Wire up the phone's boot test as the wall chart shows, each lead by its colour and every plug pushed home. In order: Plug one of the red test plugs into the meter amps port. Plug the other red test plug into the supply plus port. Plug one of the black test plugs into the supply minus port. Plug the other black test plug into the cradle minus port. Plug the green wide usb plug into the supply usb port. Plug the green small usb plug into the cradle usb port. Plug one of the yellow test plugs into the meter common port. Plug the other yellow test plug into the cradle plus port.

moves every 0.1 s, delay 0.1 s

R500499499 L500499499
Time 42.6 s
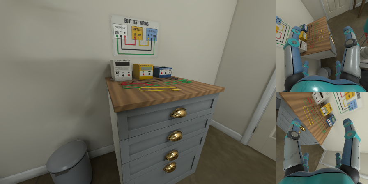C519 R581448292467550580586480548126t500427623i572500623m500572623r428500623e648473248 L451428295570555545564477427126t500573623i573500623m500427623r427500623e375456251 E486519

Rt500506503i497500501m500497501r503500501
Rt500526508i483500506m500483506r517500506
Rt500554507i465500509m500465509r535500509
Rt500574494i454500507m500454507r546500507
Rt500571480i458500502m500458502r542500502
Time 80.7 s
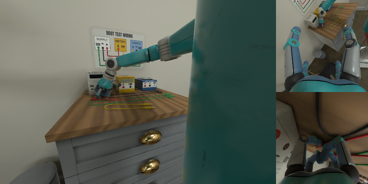C513 R443537381455589504491500400006t500490610i507500574m500510610r495500574e535474359 L418431241520555581597477492126t500573623i573500623m500427623r427500623e393459157 E442513

Rt500515487i576500544m500476478r422500544
Ri573500545r425500546
R500500499i571500546r427500547
Ri570500547r428500547
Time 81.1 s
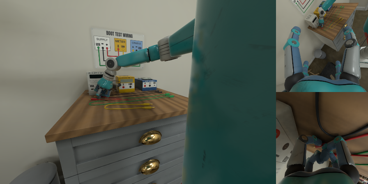C513 R443537381455589504491500400006t500490611i507500574m500509610r496500574e535474359 L418431241520555581597477492126t500573623i573500623m500427623r427500623e393459157 E442513

Rt500515486i569500547m500476477r428500547
Rt500513489i568500547m500478481r429500548
Rt500515487m500477478r429500548
Rm500476478r429500548
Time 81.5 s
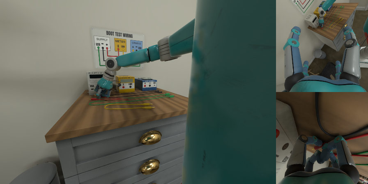C513 R443537381455589504491500400004t500491610i508500574m500508610r496500574e535474359 L418431241520555581597477492126t500573623i573500623m500427623r427500623e393459157 E442513

R500500499t500515486m500476477r428500548
R500498499r428500548
R500494499
R501486499t500515487i567500548m500478479r428500548
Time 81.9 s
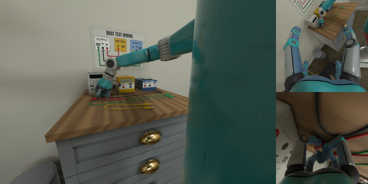C513 R443537380455589504491500400004t500490610i508500574m500508610r497500574e535473359 L418431241520555581597477492126t500573623i573500623m500427623r427500623e393459157 E442513

R503476500500502501500t500512491i565500548m500482485r430500549
R510471502500507501500t500508494m500487491r431500549
R522473504500515500500t500508495r430500548
R531477506500522500500i566500548r429500548
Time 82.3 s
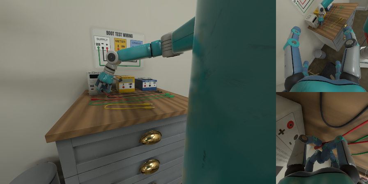C513 R447526381455589509480500402004t500490611i508500574m500508611r497500574e541468359 L418431241520555581597477492126t500573623i573500623m500427623r427500623e393459157 E442513

R535483506500525501500t500508494
R536489506500526501500t500509492i567500548m500485488r428500548
R536494506499526500500t500511491m500482485
R536498507499526500500t500512489m500480482
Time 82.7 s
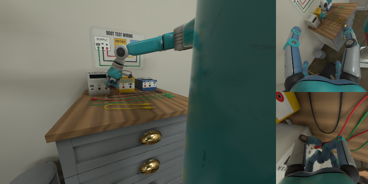C513 R463522385462589525445500417004t500491611i508500574m500508611r497500574e553462358 L418431241520555581597477492126t500573623i573500623m500427623r427500623e393459157 E442513

R536501507500526500500t500512490m500481483r429500548
R533503508500526500500t500511491i566500548m500483486
R528505511500526500500t500508494m500488491
R520508515500523500500
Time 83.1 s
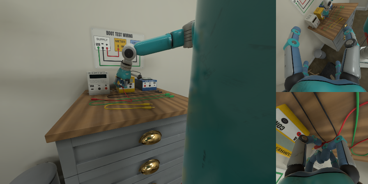C513 R477523389474589538417500444005t500490611i508500574m500508611r496500574e560460357 L418431241520555581597477492126t500573623i573500623m500427623r427500623e393459157 E442513

R508510518500518500500i567500548e491502502
R499510518500513500500
R496506515500509500500
R497504509500505500500
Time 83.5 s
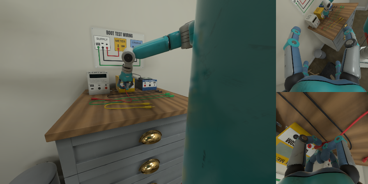C513 R478527397483589542407500463005t500490611i508500574m500508611r496500574e556461358 L418430241520555581597477492126t500573623i573500623m500427623r427500623e394458157 E442513

hold
hold
hold
R501498500498500499500
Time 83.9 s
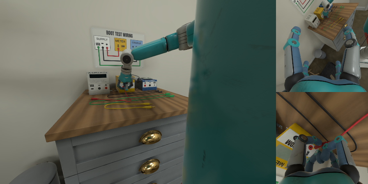C513 R478528398484589543407500464004t500490611i508500574m500508611r496500574e555462358 L418430241520555581597477492126t500573623i573500623m500427623r427500623e393458157 E442513

R502498502492500497500
R502497504489500496500
R501497504491500497500
R500498503494500498500
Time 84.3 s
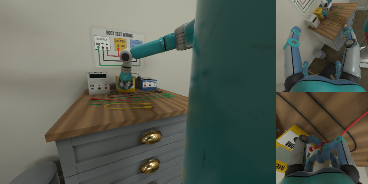C513 R478528399488595530406500465005t500490611i508500574m500508611r496500574e552462358 L418430241520555581597477492126t500573623i573500623m500427623r427500623e393458157 E442513

R499499503
R498500503
R499500503
R499500503
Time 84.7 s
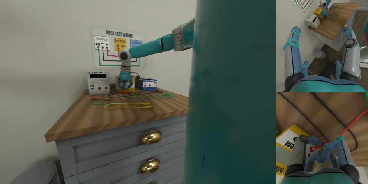C513 R477528400489595529406500465005t500490611i508500574m500508611r496500574e550463359 L418430241520555581597477492126t500573623i573500623m500427623r427500623e393458157 E442513

R498500504
R498500503
R499499503
R500498503
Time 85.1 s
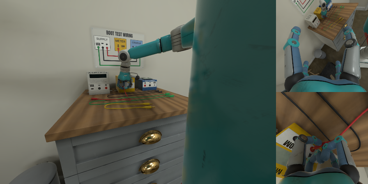C513 R476528402489595529407500465004t500490611i508500574m500508611r496500574e548464359 L418430241520555581597477492126t500573623i573500623m500427623r427500623e393458157 E442513

R501497504
R500497504t500510493m500485488r428500548
R500497505t500512491m500483485
R501499500t500513490m500481483
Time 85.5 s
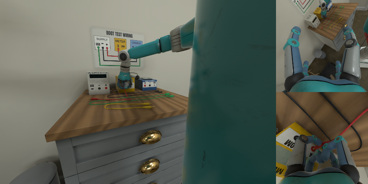C513 R476528403489595529407500464005t500490611i508500574m500508611r496500574e548464359 L418430241520555581597477492126t500573623i573500623m500427623r427500623e393458157 E442513

hold
Rt500513489
hold
R500498500
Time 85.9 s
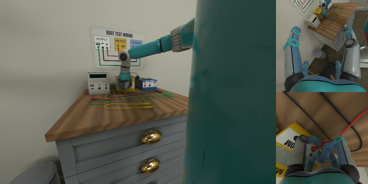C513 R477528402489595529406500465004t500491611i508500574m500508611r496500574e548464359 L418430241520555581597477492126t500573623i573500623m500427623r427500623e393458157 E442513

hold
Rm500480482r478500547
Rt500512490r508500516
Rr510500496
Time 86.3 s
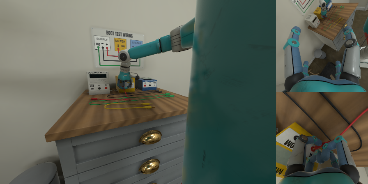C513 R476528402489595529406500465004t500490611i509500574m500508611r497500574e548464359 L418430241520555581597477492126t500573623i573500623m500427623r427500623e393458157 E442513

hold
Rr510500496
Rr510500495
hold
hold
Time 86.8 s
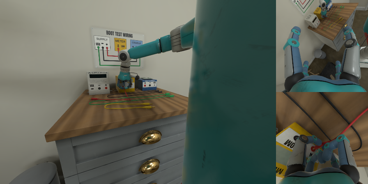C513 R476528402489595529406500465004t500490611i512500573m500508611r501500573e548464359 L418430241520555581597477492126t500573623i573500623m500427623r427500623e393458157 E442513

hold
hold
R501498501506500502500
R501498502512500504500
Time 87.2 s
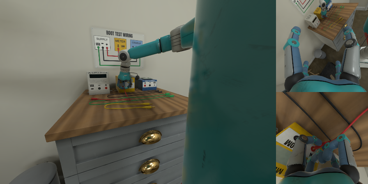C513 R476528402488594532406500465004t500491611i513500573m500508611r501500572e549464359 L418430241520555581597477492126t500573623i573500623m500427623r427500623e393458157 E442513

R501497502514500505500
R501497502514500506500
R500498502514500506500
R500498503513500505500
